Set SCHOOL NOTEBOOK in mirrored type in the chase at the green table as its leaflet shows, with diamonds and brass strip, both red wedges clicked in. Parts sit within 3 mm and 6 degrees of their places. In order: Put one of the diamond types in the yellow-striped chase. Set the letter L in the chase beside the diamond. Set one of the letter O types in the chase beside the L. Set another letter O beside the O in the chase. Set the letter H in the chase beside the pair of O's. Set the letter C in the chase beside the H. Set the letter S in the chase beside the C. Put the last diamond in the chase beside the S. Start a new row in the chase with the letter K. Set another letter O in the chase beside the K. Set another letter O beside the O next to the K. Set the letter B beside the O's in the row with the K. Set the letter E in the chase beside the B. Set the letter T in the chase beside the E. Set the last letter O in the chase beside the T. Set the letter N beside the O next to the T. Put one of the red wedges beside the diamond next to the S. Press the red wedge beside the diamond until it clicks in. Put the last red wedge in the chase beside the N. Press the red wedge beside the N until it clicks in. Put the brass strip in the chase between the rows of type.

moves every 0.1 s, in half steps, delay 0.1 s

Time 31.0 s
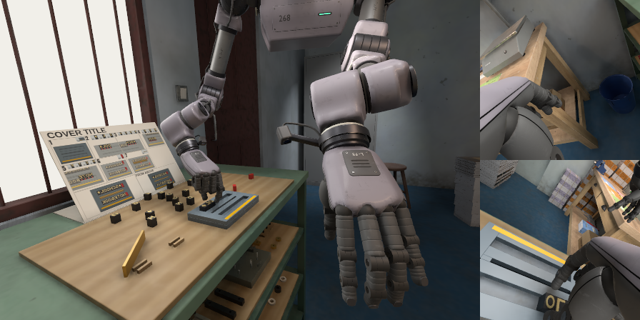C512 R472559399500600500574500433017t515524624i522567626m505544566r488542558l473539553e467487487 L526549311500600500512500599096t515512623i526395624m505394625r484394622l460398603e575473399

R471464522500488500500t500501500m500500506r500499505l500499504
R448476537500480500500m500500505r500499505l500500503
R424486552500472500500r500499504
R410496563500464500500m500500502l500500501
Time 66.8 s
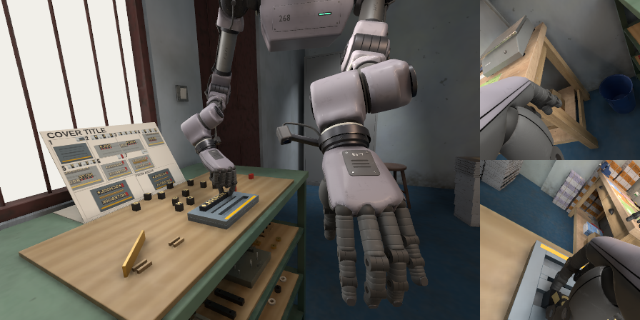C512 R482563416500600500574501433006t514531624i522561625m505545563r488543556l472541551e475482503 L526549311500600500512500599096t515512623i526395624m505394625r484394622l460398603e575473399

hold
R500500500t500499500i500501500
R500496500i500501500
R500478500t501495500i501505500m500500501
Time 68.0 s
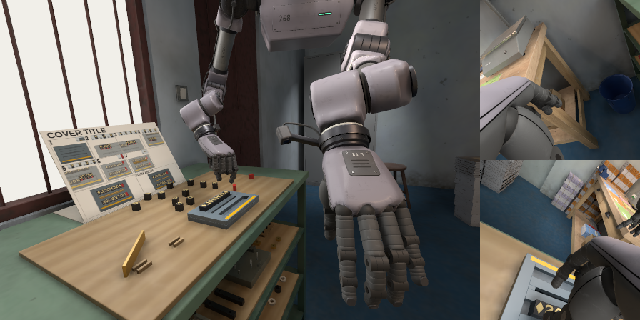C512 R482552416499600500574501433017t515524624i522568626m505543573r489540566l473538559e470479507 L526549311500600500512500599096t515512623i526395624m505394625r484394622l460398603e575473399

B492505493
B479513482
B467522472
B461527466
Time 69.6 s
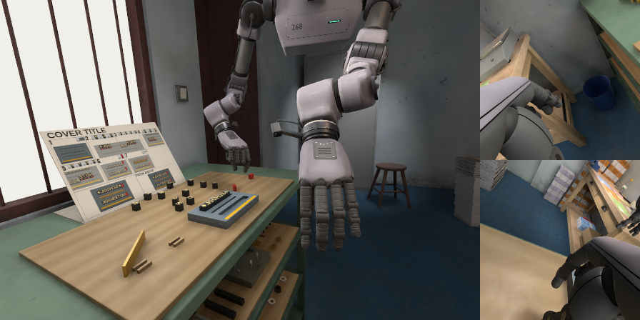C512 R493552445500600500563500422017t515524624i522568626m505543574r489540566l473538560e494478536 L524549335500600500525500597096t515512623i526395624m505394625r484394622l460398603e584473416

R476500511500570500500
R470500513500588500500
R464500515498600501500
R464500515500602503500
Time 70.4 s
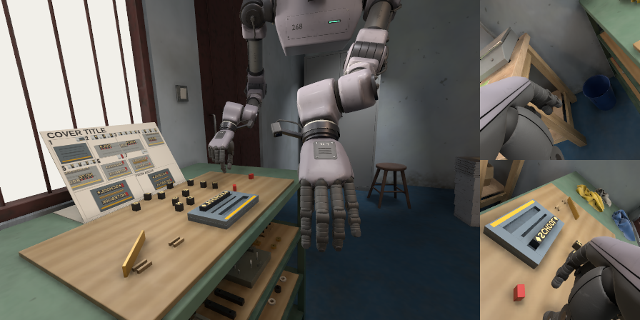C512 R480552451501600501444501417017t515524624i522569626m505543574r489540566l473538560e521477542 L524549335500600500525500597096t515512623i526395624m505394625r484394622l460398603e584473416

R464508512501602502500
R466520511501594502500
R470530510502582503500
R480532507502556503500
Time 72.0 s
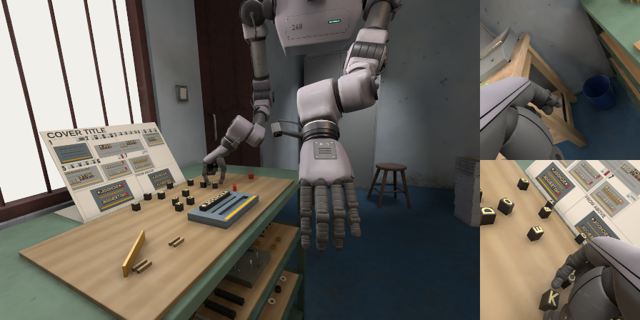C512 R469566454500600500400500505014t515526624i522567626m505543574r489540566l473538560e525489523 L524549335500600500525500597096t515512623i526395624m505394625r484394622l460398603e584473416

Rt500504500i499495500
Rt500504500i499495500
Rt500501500i500498500
Rt501505499i500494498m500500499r500500499l500500499
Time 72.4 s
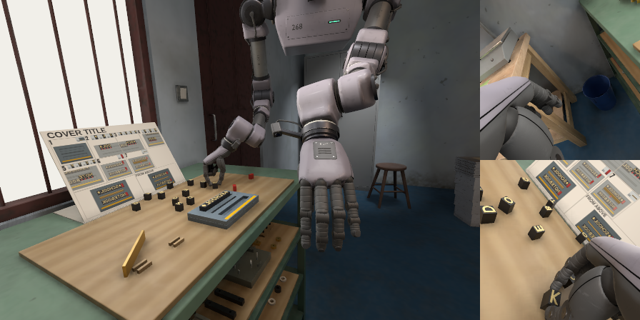C512 R469566454500600500400500505007t515530625i522562626m505543574r489540566l473538560e525489522 L524549335500600500525500597096t515512623i526395624m505394625r484394622l460398603e584473416

Rt501510497i499489496m500500497r500500497l500500497
Rt502513496i499487495
R500498500m500500497r500500497
R500484500t502514496i499487495m500500497r500500497l500500498
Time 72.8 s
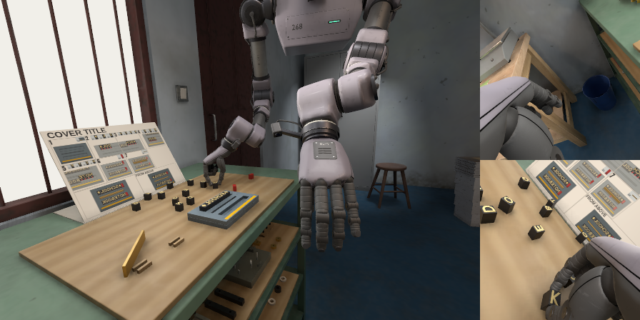C512 R469566454500600500400500505005t514531624i522561626m505543572r489540563l473538557e525489523 L524549335500600500525500597096t515512623i526395624m505394625r484394622l460398603e584473416

R500468500m500500497l500500498
R500454497500498500500m500500497r500500497l500500498
R501444492500492500500t504514496m500500497l500500498
R503452475500474500500m500500497r500501497l500501498
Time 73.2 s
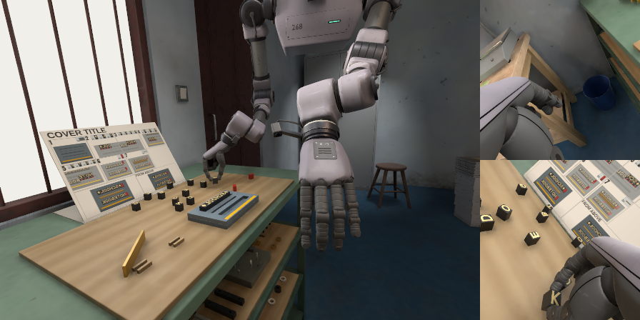C512 R469560454500600500400500505005t513532624i522560625m505543568r489540560l473538555e526488524 L524549335500600500525500597096t515512623i526395624m505394625r484394622l460398603e584473416

R507466457502454499500
R510484440502434499500m500500497r500501498l500501498
R512494426500420500500
R512498420498416501500
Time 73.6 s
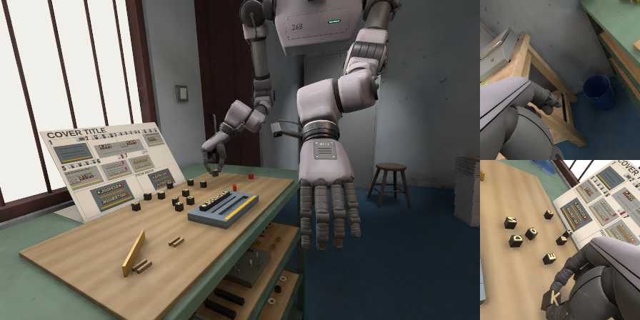C512 R471552445501600501404501471005t514531624i522560625m505543565r488541557l473539553e526487525 L524549335500600500525500597096t515512623i526395624m505394625r484394622l460398603e584473416

R513498418497414500500m500501499r500502499l500501499
R513500418499414498500
R512500416499414498500
R513498415499412498500
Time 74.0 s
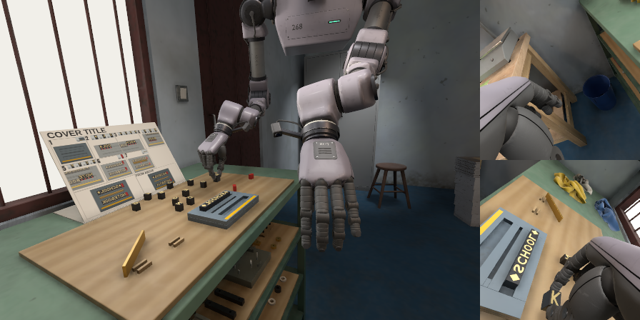C512 R474552427500600501441501420006t514531624i522560625m505544563r488543556l472540551e519490520 L524549335500600500525500597096t515512623i526395624m505394625r484394622l460398603e584473416

R513498418499412498500
R514500419499414498500
R514498419500414497500
R513500418500414497500
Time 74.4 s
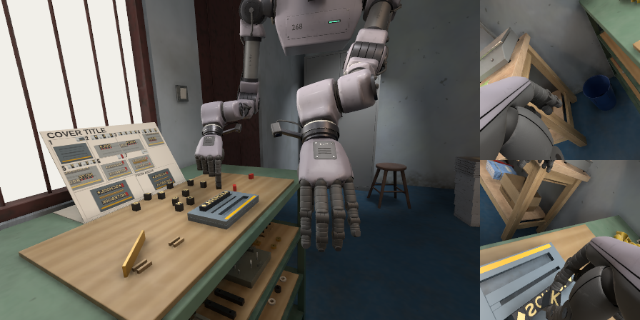C512 R477553409499600501503501400006t514531624i522560625m505544563r488543556l472540551e505494507 L524549335500600500525500597096t515512623i526395624m505394625r484394622l460398603e584473416

R511504419500416497500
R512512426500424497500
R510518434500432497500
R507518460500456497500
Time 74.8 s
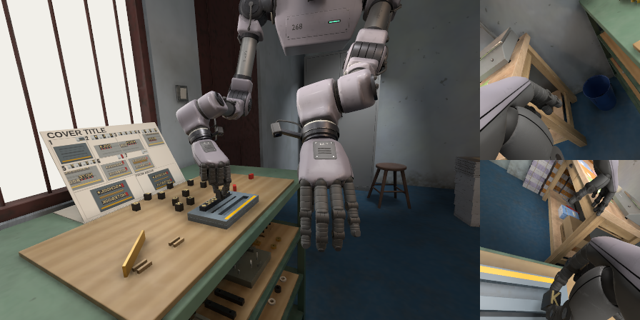C512 R480554391499600501562501421006t514531624i522560625m505544563r488543556l472540551e495494481 L524549335500600500525500597096t515512623i526395624m505394625r484394622l460398603e584473416

R504512479499478498500
R502508493500490500500
R500502497
hold
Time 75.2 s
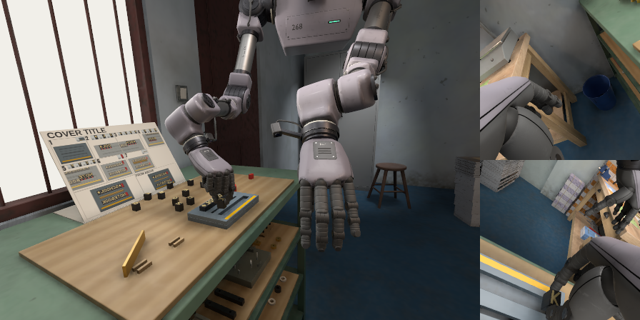C512 R481557385500600500578500437006t514531624i522560625m505544563r488543556l472540551e494492469 L524549335500600500525500597096t515512623i526395624m505394625r484394622l460398603e584473416

hold
R501502502500502500500
R502504499500508500500
R503508500500514500500
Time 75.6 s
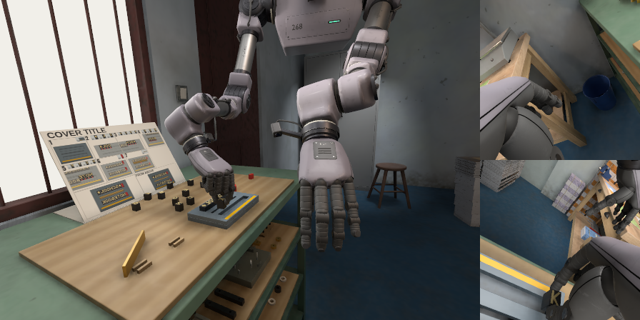C512 R481557385500600500578500437006t514531624i522560625m505544563r488543556l472540551e494492469 L524549335500600500525500597096t515512623i526395624m505394625r484394622l460398603e584473416

R503510500500512500500
R500510500
R499510498
R499510498t505514496m500501500
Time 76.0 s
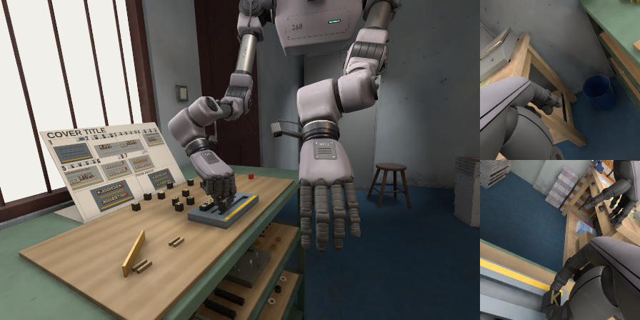C512 R482559385500600501573500432006t514531624i522560625m505544563r488543556l472540551e495493470 L524549335500600500525500597096t515512623i526395624m505394625r484394622l460398603e584473416

R500512500
R499510498
R498508497
R498508497
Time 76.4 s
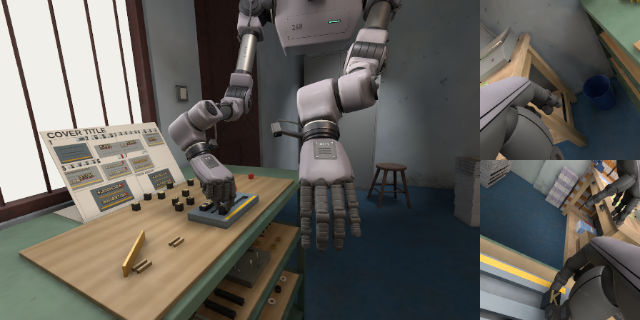C512 R482562385500600501573500432006t515531624i522560625m505545563r488543556l472540551e495492469 L524549335500600500525500597096t515512623i526395624m505394625r484394622l460398603e584473416

R499506498
hold
hold
Rt502512497i499489497
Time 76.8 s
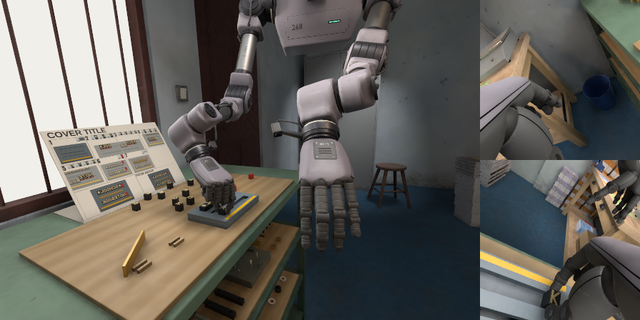C512 R481563385500600500573500432006t516531624i522560625m505545563r488543556l472540551e495492468 L524549335500600500525500597096t515512623i526395624m505394625r484394622l460398603e584473416

R500502500t501504499i500496499
Rt500499500i500500499
Ri500500499
Rt500499500i500501500
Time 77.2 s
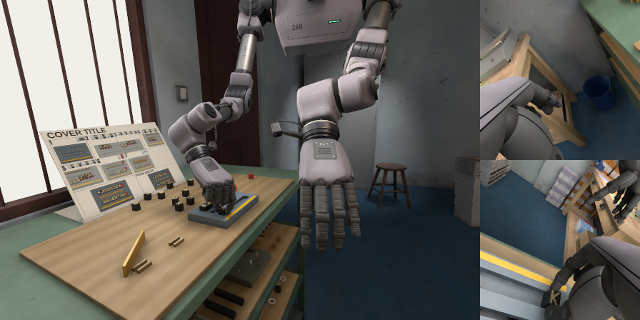C512 R481563385500600501573500432008t515530625i522562625m505545563r488543556l472540551e495492468 L524549335500600500525500597096t515512623i526395624m505394625r484394622l460398603e584473416

R500496500
R500486500t500497500i500502500
R498476501t501494500i501506500m500499503r500499502l500499502
R495464504500502500500t500495500m500499506r500499505l500499504
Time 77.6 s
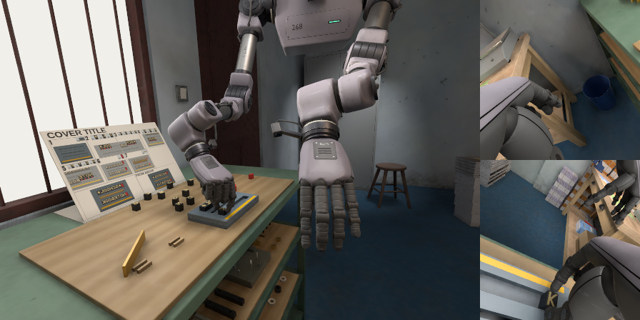C512 R481561385500600501573500432011t515528625i522564626m505545563r488543556l472540551e495492468 L524549335500600500525500597096t515512623i526395624m505394625r484394622l460398603e584473416

R489458508500508500500t500497500r500499505l500499504
R469464526500522500500i500501500m500500506r500499505l500499505
R447476545500538500500m500500505r500499505l500499504
R421488565499556498500m500499505r500499504l500499503
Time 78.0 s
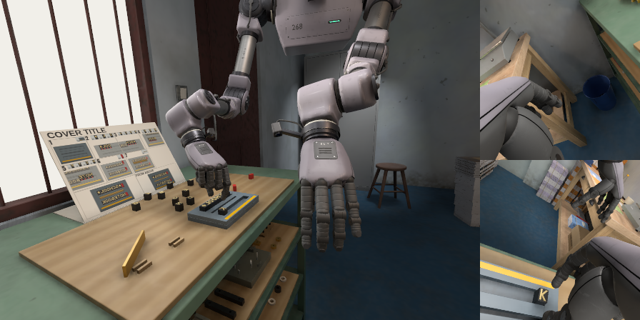C512 R476553389500600500564501423017t515524625i522569626m505544570r488541562l473538557e493493475 L524549335500600500525500597096t515512623i526395624m505394625r484394622l460398603e584473416

R405498577499568498500r500499503l500499502
R396504584500572500500
R397508583500572500500
R408520574498568501500
